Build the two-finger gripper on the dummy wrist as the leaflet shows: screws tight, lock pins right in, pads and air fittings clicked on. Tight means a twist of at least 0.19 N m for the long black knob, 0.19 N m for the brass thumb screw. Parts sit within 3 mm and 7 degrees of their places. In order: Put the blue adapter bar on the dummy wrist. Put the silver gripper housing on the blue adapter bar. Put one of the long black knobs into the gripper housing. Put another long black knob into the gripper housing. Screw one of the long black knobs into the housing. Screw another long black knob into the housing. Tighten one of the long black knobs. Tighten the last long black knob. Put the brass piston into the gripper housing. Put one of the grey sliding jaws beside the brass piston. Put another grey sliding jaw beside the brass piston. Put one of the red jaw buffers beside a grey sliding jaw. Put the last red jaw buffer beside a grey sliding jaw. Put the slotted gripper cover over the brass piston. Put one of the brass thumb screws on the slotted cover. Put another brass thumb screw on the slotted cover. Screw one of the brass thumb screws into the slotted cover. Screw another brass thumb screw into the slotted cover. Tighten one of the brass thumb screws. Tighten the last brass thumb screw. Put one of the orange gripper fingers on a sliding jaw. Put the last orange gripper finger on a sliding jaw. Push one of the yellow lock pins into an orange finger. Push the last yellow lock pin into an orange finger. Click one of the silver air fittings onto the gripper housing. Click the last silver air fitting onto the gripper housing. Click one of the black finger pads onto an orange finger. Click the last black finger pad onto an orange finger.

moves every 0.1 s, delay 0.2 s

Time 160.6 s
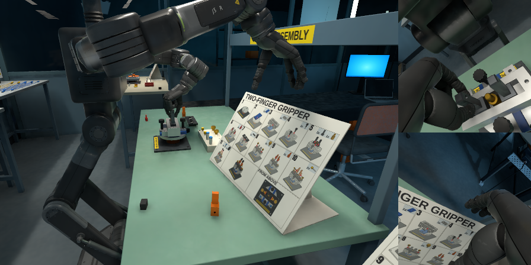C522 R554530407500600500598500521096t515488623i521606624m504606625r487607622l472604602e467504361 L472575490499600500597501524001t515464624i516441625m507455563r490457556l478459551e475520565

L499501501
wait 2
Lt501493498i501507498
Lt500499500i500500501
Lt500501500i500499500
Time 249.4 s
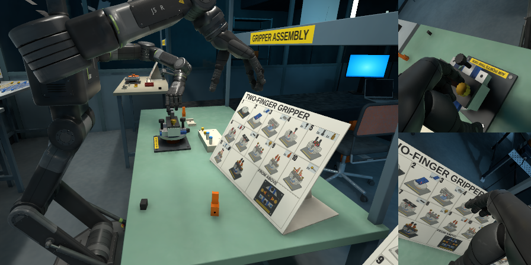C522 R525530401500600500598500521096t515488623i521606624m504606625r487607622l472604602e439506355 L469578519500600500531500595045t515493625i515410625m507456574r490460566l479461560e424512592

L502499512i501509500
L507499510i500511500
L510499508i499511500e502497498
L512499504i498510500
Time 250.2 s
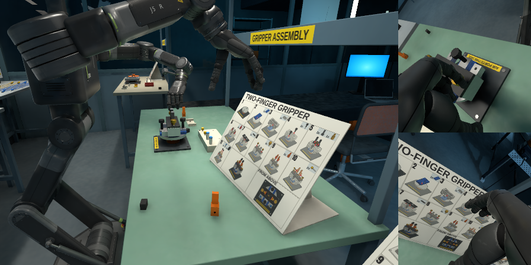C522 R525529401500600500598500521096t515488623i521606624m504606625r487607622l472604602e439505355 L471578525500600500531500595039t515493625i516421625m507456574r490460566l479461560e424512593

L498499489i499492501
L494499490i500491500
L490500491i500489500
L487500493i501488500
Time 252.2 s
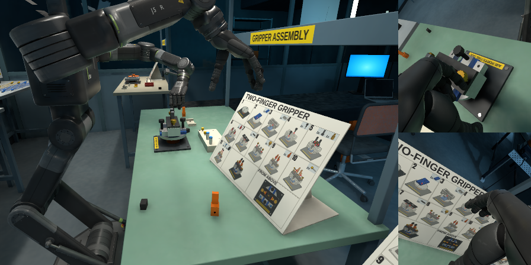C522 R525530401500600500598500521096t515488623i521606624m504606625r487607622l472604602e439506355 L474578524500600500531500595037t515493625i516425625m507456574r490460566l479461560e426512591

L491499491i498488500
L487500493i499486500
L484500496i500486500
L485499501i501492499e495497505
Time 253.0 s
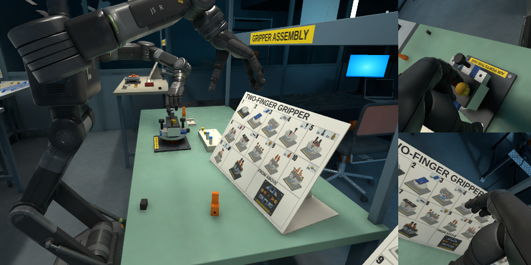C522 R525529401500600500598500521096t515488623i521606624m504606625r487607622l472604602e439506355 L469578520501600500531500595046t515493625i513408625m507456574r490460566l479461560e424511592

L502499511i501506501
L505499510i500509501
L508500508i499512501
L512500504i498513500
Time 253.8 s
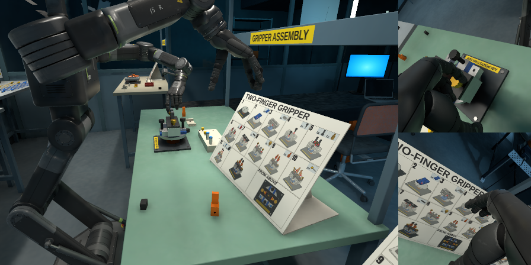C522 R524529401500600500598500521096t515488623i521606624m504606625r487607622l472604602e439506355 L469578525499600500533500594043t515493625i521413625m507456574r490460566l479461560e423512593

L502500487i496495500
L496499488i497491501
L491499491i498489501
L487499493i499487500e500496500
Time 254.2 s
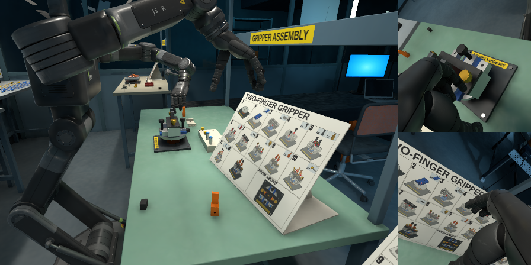C522 R526530401500600500598500521096t515488623i521606624m504606625r487607622l472604602e439506355 L474578521500600500531500595036t515493625i514426625m507456574r490460566l479461560e426513590

L484500496i500487500
L484499501i501490499
L486500506i502497500
L491499509i502500500
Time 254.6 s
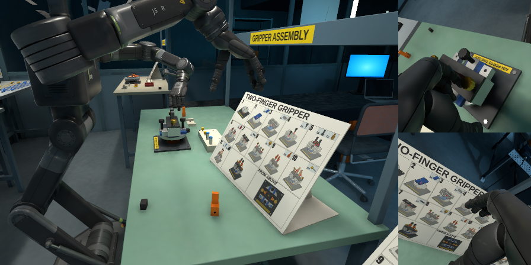C522 R525530401500600500598500521096t515488623i521606624m504606625r487607622l472604602e439506355 L472578519501600500530500595043t515493625i512412625m507456574r490460566l479461560e426511591

L495500511i502503501
L500500511i502504501
L503500510i501506501
L506499509i500508500
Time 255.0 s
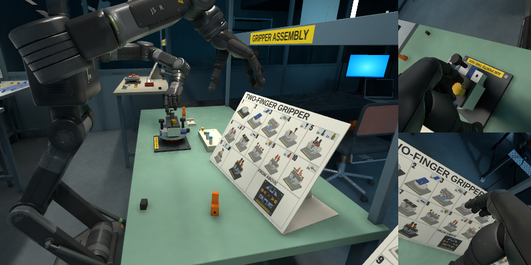C522 R525529401500600500598500521096t515488623i521606624m504606625r487607622l472604602e439506355 L467578521501600500531500595046t515493625i515407625m507456574r490460566l479461560e423511593

L509499508i499510500
L512499505i498512500
L514499501i498511500
L514499496i496510500
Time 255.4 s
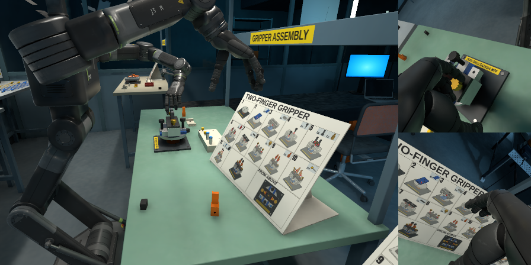C522 R525529401500600500598500521096t515488623i521606624m504606625r487607622l472604602e439506355 L469578525500600500532500595045t515493625i519409625m507456574r490460566l479461560e423512594

L513500491i495505500
L507500488i496498500e507497493
L501500487i495494500
L495499488i496490500
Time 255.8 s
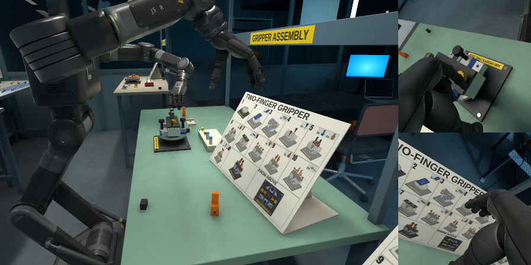C522 R525530402500600500598500521096t515488623i521606624m504606625r487607622l472604602e439506355 L473578524500600500532500595037t515493625i517425625m507456574r490460566l479461560e426512591

L491499490i497488500
L487499493i498486500
L484500496i499485500
L485500498i500489499
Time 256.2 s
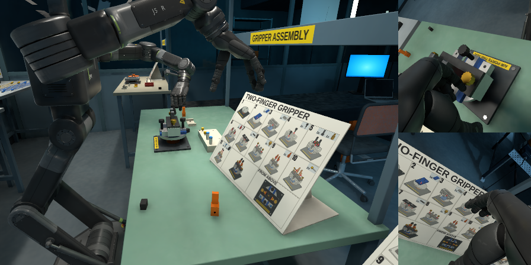C522 R525530401500600500598500521096t515488623i521606624m504606625r487607622l472604602e439506355 L474578520501600500530500595038t515493625i513423625m507456574r490460566l479461560e427512590

L491499501i502497500
Li502501500
Li502505501
Li501506501
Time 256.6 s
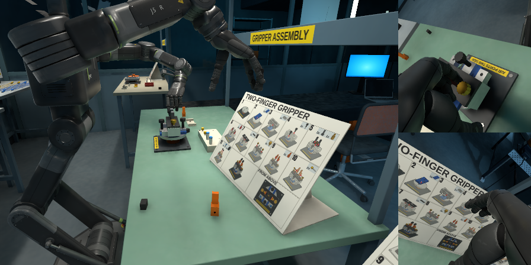C522 R525529401500600500598500521096t515488623i521606624m504606625r487607622l472604602e439506355 L469578519501600500531500595046t515493625i513408625m507456574r490460566l479461560e425512592

Li501507501
Li501507500
L497500503
L494500506i500507500
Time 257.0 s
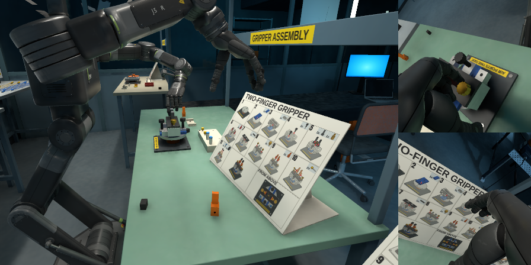C522 R525530401500600500598500521096t515488623i521606624m504606625r487607622l472604602e439506355 L470578519500600500531500595045t515493625i515410625m507456574r490460566l479461560e425512591

L493500510i500507500
L494500512i501508500
L498500513i501509500
L502499513i500511501
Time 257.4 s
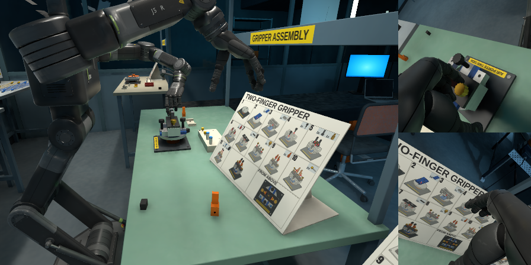C522 R525530401500600500598500521096t515488623i521606624m504606625r487607622l472604602e439506355 L468579520500600500531500595045t515493625i515410625m507456574r490460566l479461560e424512593

L507499511
L511499508i499510500e502497498
L513500503i498506500
L513499499
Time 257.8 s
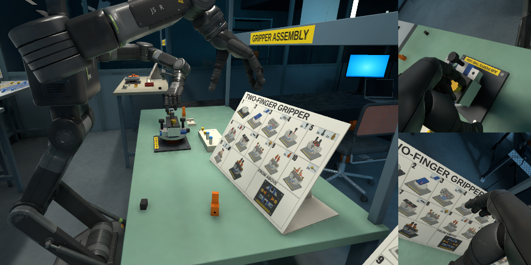C522 R525529401500600500598500521096t515488623i521606624m504606625r487607622l472604602e439506355 L468579524500600500532500595042t515493625i517415626m507456574r490460566l479461560e422512594

L509500494i498497500
L506499492i498494500
L502499491i498492500
L498499489i499490500
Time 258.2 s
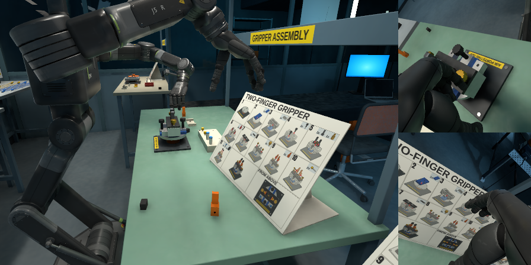C522 R525530401500600500598500521096t515488623i521606624m504606625r487607622l472604602e439506355 L473579524500600500531500595037t515493625i515424626m507456574r490460566l479461560e425512591

L494500489i499488499
L490500490i500486499
L487500493i501486499
L486499497i502490500
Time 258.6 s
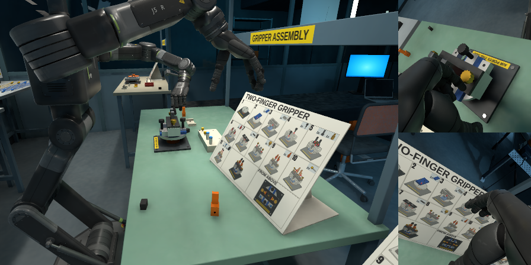C522 R525530401500600500598500521096t515488623i521606624m504606625r487607622l472604602e439506355 L474579521501600500530500595038t515493625i513422625m507456574r490460566l479461560e427512590

L490499500i502496500
Li501501501
Li500506501
hold
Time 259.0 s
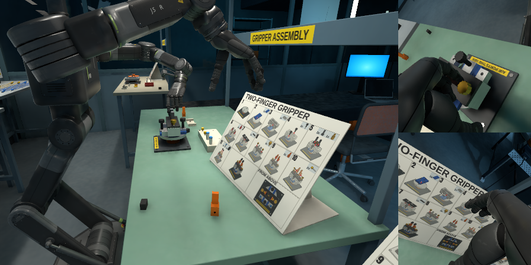C522 R525529401500600500598500521096t515488623i521606624m504606625r487607622l472604602e439506355 L470579519501600500531500595046t515493625i515407625m507456574r490460566l479461560e425512591

L499499501i500505500
Li500505500
Li500506500
hold
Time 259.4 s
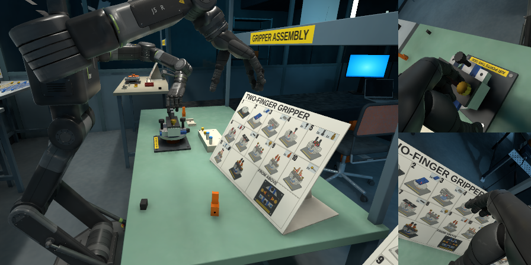C522 R525530401500600500598500521096t515488623i521606624m504606625r487607622l472604602e439506355 L470579519500600500531500595044t515493624i515410625m507456574r490460566l479461560e425512591

L498499500i500507500
L497499497
L497491495500501500500i500507500e502493498
L498481496500504500500i501506500e503488497
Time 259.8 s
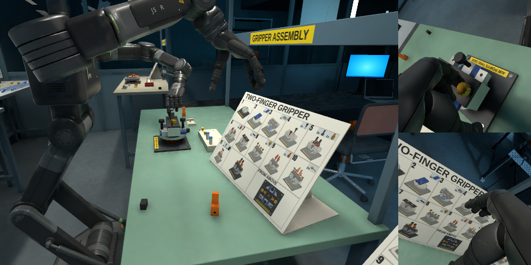C522 R525530401500600500598500521096t515488623i521606624m504606625r487607622l472604602e439506355 L469579518500600500531500595044t515493625i515412625m507456574r490460566l479461560e425512591

L500470492500510500500e510484490
L502464485500516500500i500501500
L506468471500520500500i500496500
L509478459500523500500
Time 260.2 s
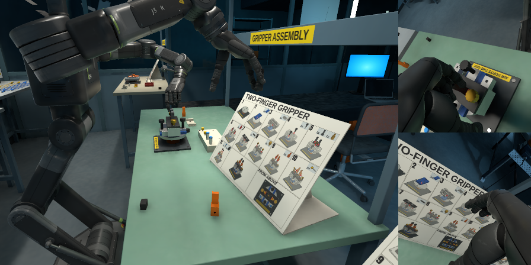C522 R525530401500600500598500521096t515488623i521606624m504606625r487607622l472604602e439506355 L470569515501600500542500591040t515493625i516418625m507456574r490460566l479461560e429507588

L510493452500524500500e537501445
L510502449500525500500e533504440
L509511454500523500500e527508441
L507517460500521500500e522513442
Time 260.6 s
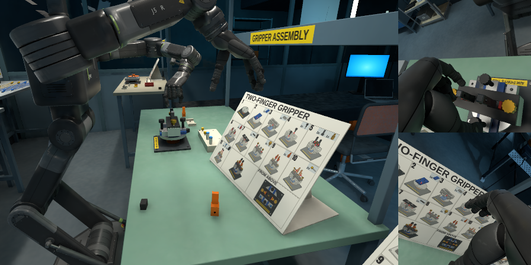C522 R525530401500600500598500521096t515488623i521606624m504606625r487607622l472604602e439506355 L474564499500600500566500576042t515493625i515414625m507456574r490460566l479461560e439506574

L505520471500516499500
L503521482500511499500
L501518492500506499500
L500508498
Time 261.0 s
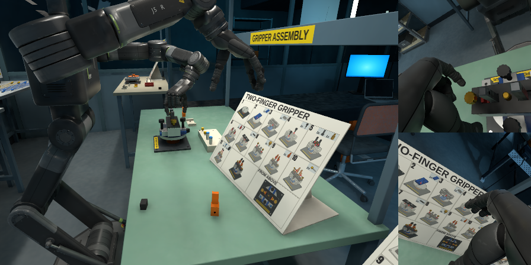C522 R525529401500600500598500521096t515488623i521606624m504606625r487607622l472604602e439506355 L477571484500600500583500556042t515493625i515414625m507456574r490460566l479461560e448510553

hold
hold
L499502501
L499505500500500501500
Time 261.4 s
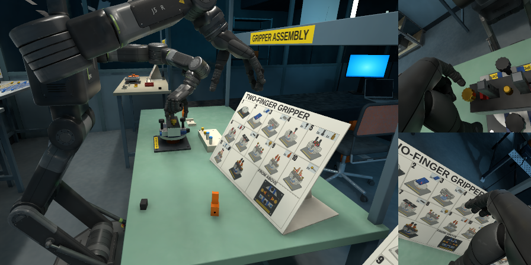C522 R525530401500600500598500521096t515488623i521606624m504606625r487607622l472604602e439506355 L478575483501600500585499553042t515493625i515414625m507456574r490460566l479461560e449513549

L499507501
L500505502
L503503504
L505500505
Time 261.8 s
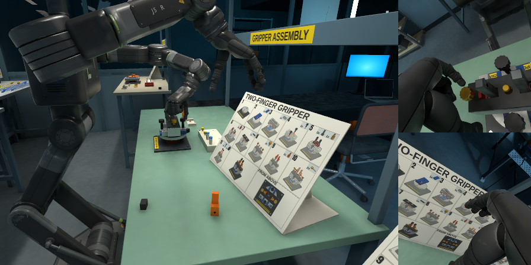C522 R525530401500600500598500521096t515488623i521606624m504606625r487607622l472604602e439506355 L478577483500600500585500553042t515493625i515414625m507456574r490460566l479461560e449515548

L503499508
L500499510
L501499512i500503501
L503499512i500505501
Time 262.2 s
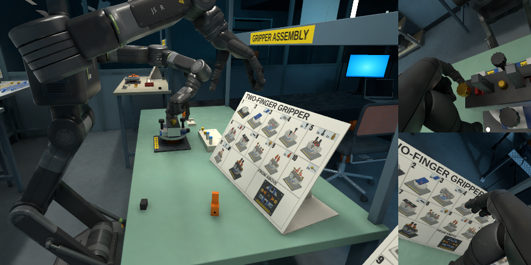C522 R525530401500600500598500521096t515488623i521606624m504606625r487607622l472604602e439506355 L479577485500600500585500553044t515493625i515410625m507456574r490460566l479461560e449516548

L506499510i500507501
L509500507i500509501
L511499502i500511501
L511499498i499512500
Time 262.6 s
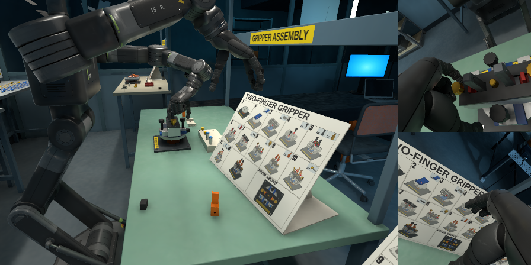C522 R525530401500600500598500521096t515488623i521606624m504606625r487607622l472604602e439506355 L480577489499600500585501553046t515493625i515407625m507456574r490460566l479461560e449516550

L510499493i498512500e502499486
L508500489e502499485
L503500486i497502499e502497486
L498499488i497497499e500498492
